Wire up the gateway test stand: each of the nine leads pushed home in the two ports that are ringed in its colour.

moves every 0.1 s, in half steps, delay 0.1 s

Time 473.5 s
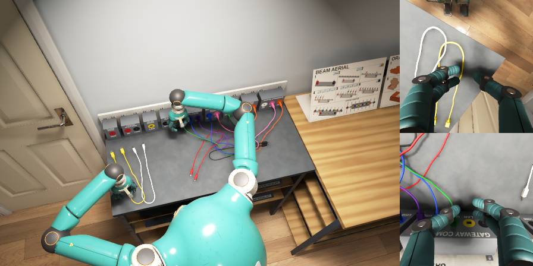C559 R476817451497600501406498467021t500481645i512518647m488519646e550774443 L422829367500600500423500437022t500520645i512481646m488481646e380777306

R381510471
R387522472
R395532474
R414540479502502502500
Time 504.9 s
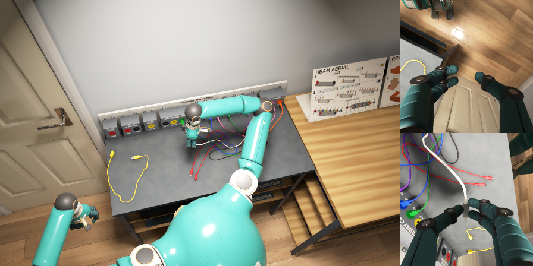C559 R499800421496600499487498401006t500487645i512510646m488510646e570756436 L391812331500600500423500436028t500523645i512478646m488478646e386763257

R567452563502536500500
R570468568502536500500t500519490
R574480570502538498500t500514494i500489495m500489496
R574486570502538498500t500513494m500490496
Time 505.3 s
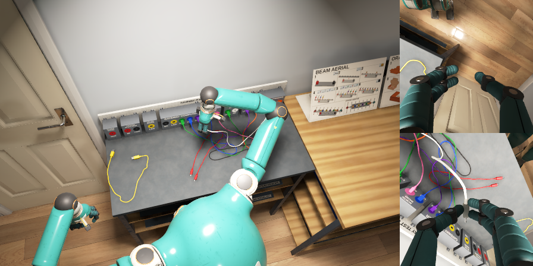C559 R514790434496600501460499408006t500487645i512510646m488510646e584756430 L391812331500600500423500436028t500523645i512478646m488478646e387763257

R574488570502538500500
R576492571502538500500
R578502569504536499500
R577524563504536499500
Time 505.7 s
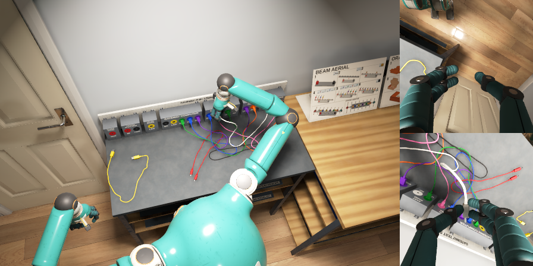C559 R530788450496600503435500424006t500487645i512511646m488510646e595758424 L391812331500600500423500436028t500523645i512478646m488478646e387763257

R573546552504536501500t500514493i500488495m500489495
R567566539504536501500t500513494i500489495
R559582527502534500500t500515493i500487495m500488495e540514464
R551590524502532500500t500513494i500489495m500490496
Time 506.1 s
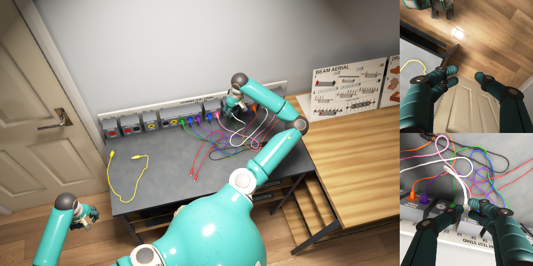C559 R546800460497600506417501444006t500487645i512511646m488510646e604760416 L391812331500600500423500436028t500523645i512478646m488478646e387763257

R544592529504530501500t500515493i500487494m500488495
R537590536504526501500t500517491i500486493m500487494
R528580543502522502500t500519490i500484492m500485493
R519566545502518500500i500484493
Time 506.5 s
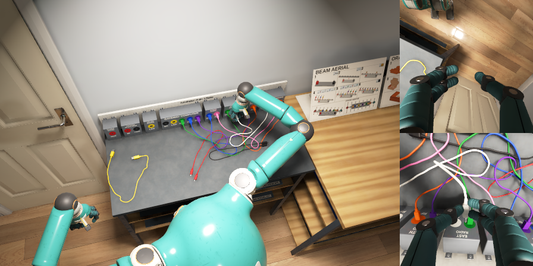C559 R554819468497600508407500462006t500487645i512510646m488510646e609762411 L391812331500600500423500436028t500523645i512478646m488478646e387763257

R512550540502510500500t500519491
R507534531502504500500
R505520521t500516492i500486494m500487494
R500508510t500513495i500489496m500490496
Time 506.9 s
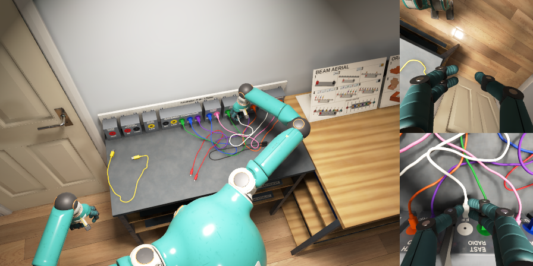C559 R557829476497600508405500469006t500487645i512510646m488510646e606763415 L391812331500600500423500436028t500523645i512478646m488478646e386763257

R500502502
Ri500489495
hold
R500500500
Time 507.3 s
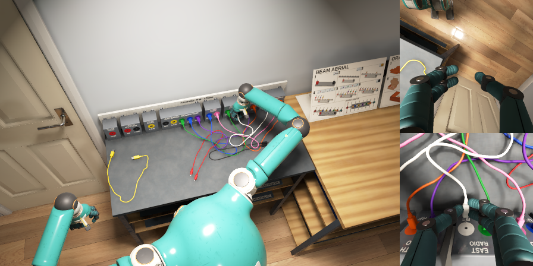C559 R557830476497600509405500469006t500487645i512510646m488510646e606763415 L391812331500600500423500436028t500523645i512478646m488478646e386763257

R497500504
R497500508
R496500510500498500500
R496500512
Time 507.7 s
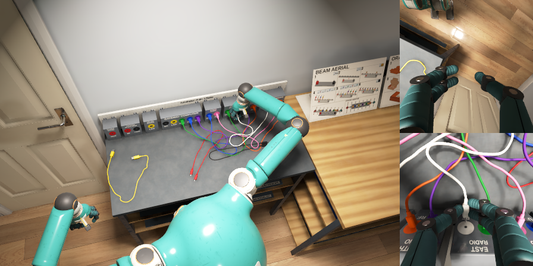C559 R556830478497600509405500469006t500487645i512510646m488510646e605763416 L391812331500600500423500436028t500523645i512478646m488478646e386763257

R496500512
R496500512
R496500514
R498500516
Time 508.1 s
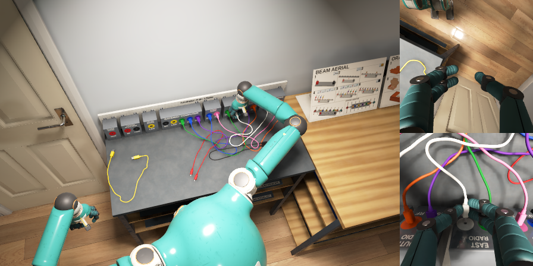C559 R556830480497600509405500468006t500487645i512510646m488510646e604763418 L391812331500600500423500436028t500523645i512478646m488478646e386763257

R498500514502500500500
R496500514t500515493i500488495m500489495
Rt500517492i500486494m500487495
Rt500519491i500485493m500486494
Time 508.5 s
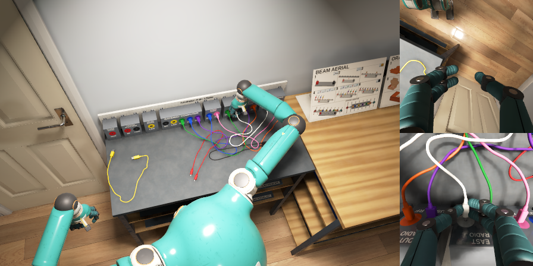C559 R555830482497600509405500468006t500487645i512511646m488510646e602763419 L391812330500600500423500436028t500523645i512478646m488478646e386763257

Rt500519490i500484493m500485493
hold
Rt500522488i500481491m500482492
R496500512t500527484i500477488m500478489
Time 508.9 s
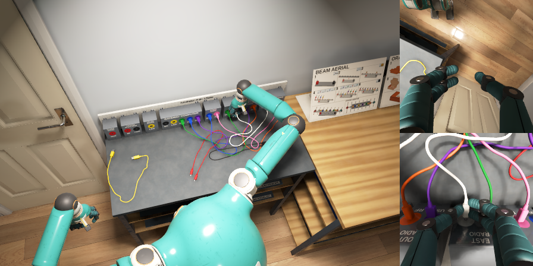C559 R555830482497600509405500468006t500488645i512511646m488510646e602763419 L391812331500600500423500436028t500523645i512478646m488478646e386763257

R495500517t500528483i500476487m500477488
R495500521
R495500521i500475487
Rt500528483i500476488
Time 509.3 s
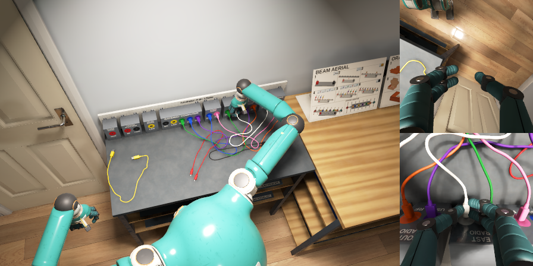C559 R555830483498600508405500468005t500488644i512511646m488510646e601763420 L391812330500600500423500436028t500523645i512478646m488478646e386763257

hold
hold
R493500521
hold
R493500521
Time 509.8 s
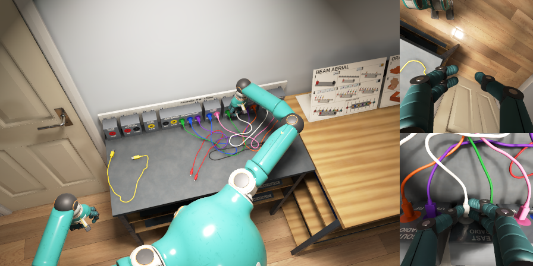C559 R555829484498600508405500468005t500488644i512511646m488510646e601764421 L391812330500600500423500436028t500523645i512478646m488478646e386763257

R496500516
hold
hold
R496500510t500522488i500481491m500482491
R499500504t500508497i500493498m500494498
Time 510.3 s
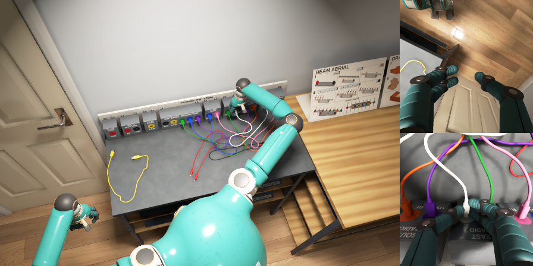C559 R555829484498600508405500468005t500488644i512511646m488510646e600764421 L391812330500600500423500436028t500523645i512478646m488478646e386763257

R500500502t500499500i500501500m500501500
R500500500t500498500i500502500m500502500
Rt500497500i500503500m500503500
R500500500t500497500i500504500m500504500
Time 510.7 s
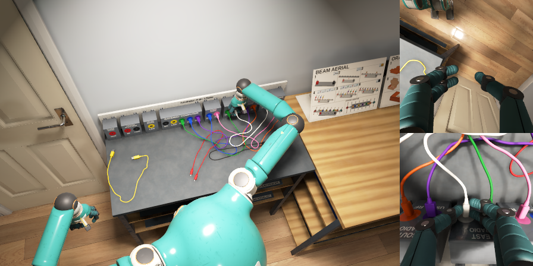C559 R555829484497600509405500468010t500486645i512513647m488512647e601763420 L391812331500600500423500436028t500523645i512478646m488478646e387763257

R501492496t500497500
R502478488i500503500m500504500
R499462478t500498500i500502500
R495448469500498500500t500497501i500503500m500504500
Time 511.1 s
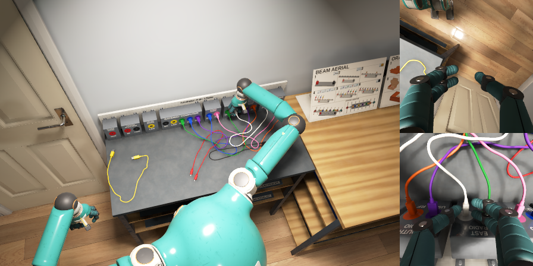C559 R555826482497600509405500468017t500483645i512517647m488516647e602763419 L391812331500600500423500436028t500523645i512478646m488478646e386763257

R472444457498490500500
R447448447498480500500i500502500
R421466447498472500500t500498500
R406486451498470498500t500499500
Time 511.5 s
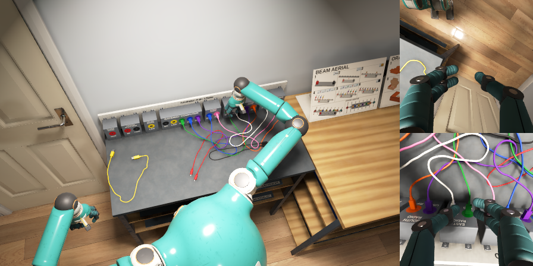C559 R547815472497600509409501458022t500480646i512519647m488520647e604762417 L391812331500600500423500436028t500523645i512478646m488478646e386763257

R400500456498468498500
R399504458498466500500
R399504458498464500500e445496540
R399504458498462500500e439490539
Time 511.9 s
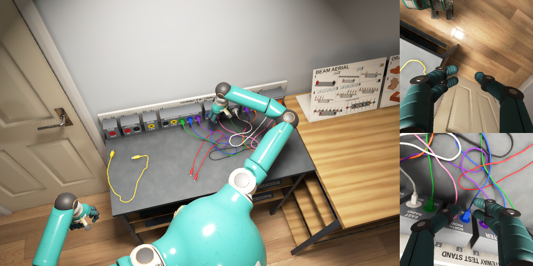C559 R526815462496600507422502437024t500479646i512520647m488520647e596762424 L391812331500600500423500436028t500523645i512478646m488478646e386763257

R401504460500460500500e435494539
R403506461498458500500e429498538
R403506461498458500500
R403504461498460500500
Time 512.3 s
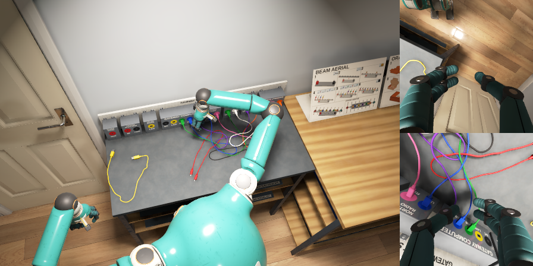C559 R504816453495600505445501416024t500479646i512520647m488520647e581761433 L391812331500600500423500436028t500523645i512478646m488478646e386764257

R403504461498460500500
R403506461498458500500
R403506459498458500500e408498516
R403506461498460500500
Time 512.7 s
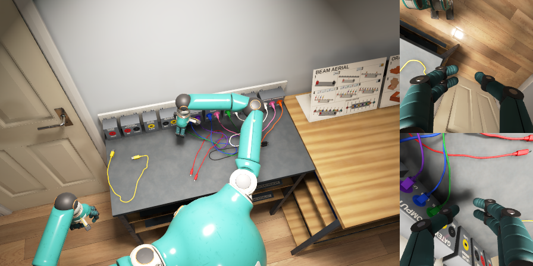C559 R483817444495600502474501403024t500479646i512520647m488520647e562761439 L391812331500600500423500436028t500523645i512478646m488478646e386764257

R401504460498460500500
R401506460498460500500
R401504460498462500500
R401506458498464500500e401504483
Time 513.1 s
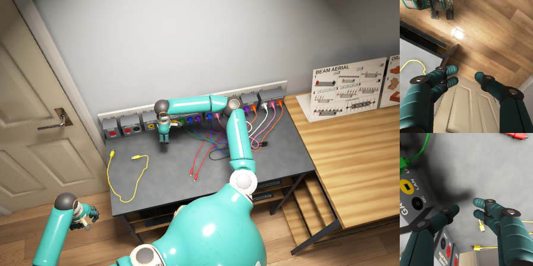C559 R461818435496600499504499400024t500479646i512520647m488520647e540762440 L391812331500600500423500436028t500523645i512478646m488478646e386763257

R399506458498466502500e399502474
R399510458498466502500
R405522461500470500500
R414532464500474500500
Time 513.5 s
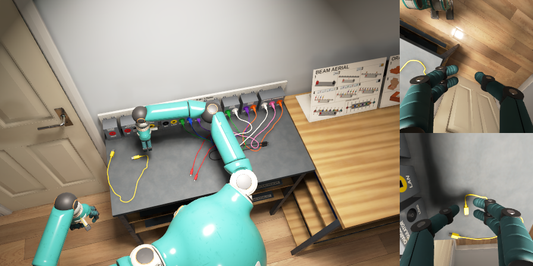C559 R439820426497600496530497405024t500479646i512520647m488520647e517764435 L391812331500600500423500436028t500523645i512478646m488478646e386764257

R432540469500482502500
R451542476500488502500
R470534485
R481522493
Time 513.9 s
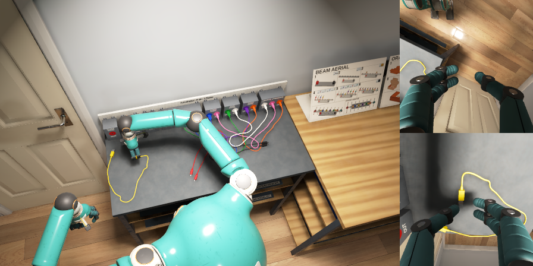C559 R426828419498600495542496409024t500479646i512520647m488520647e501771428 L391812331500600500423500436028t500523645i512478646m488478646e386763257

R492512497
hold
hold
hold
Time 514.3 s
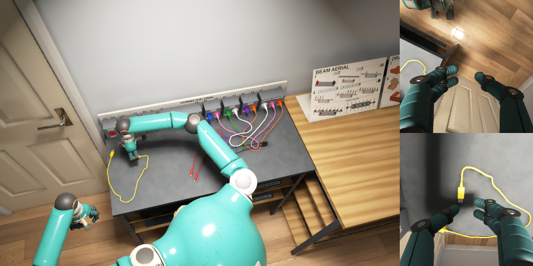C559 R424830419498600495542496409024t500479646i512520647m488520647e499773426 L391812331500600500423500436028t500523645i512478646m488478646e386763257

R501506504e502496500
R505514509500502500500
R508526513500506498500
R512538516500508498500
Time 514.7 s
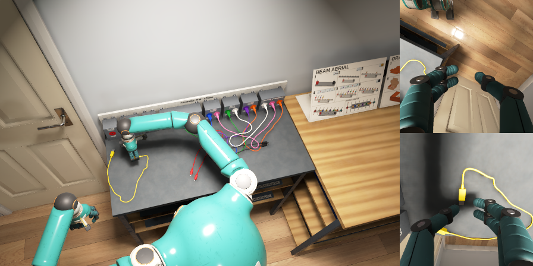C559 R425832420498600495540496409024t500479646i512520647m488520647e500772427 L391812331500600500423500436028t500523645i512478646m488478646e387763257

R510540516
R508540511502504500500
R503534505
R502522500
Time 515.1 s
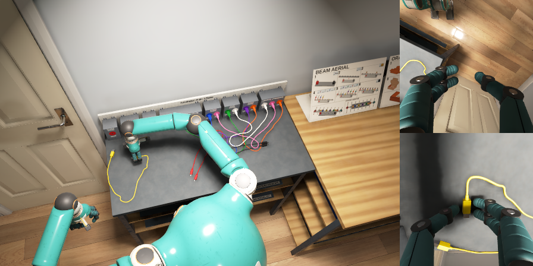C559 R427841423498600496537497407024t500479646i512520647m488520647e501777428 L391812331500600500423500436028t500523645i512478646m488478646e387763257

R500512500
hold
hold
Rt500503500i500496500m500495500
R500502500t500504500i500495500
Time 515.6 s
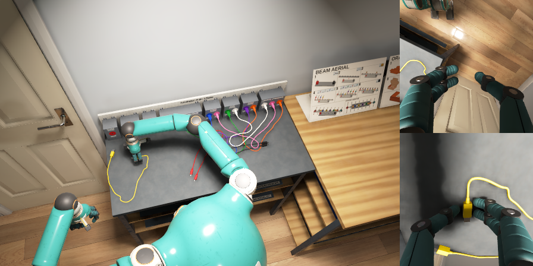C559 R427843423498600496536497407023t500480645i512520647m488520647e501778429 L391812331500600500423500436028t500523645i512478646m488478646e387763257

Ri500495500m500495500 L500500500
Rt500504500i500495500m500494500
Rt500504500i500495500
Rt500504500i500499500
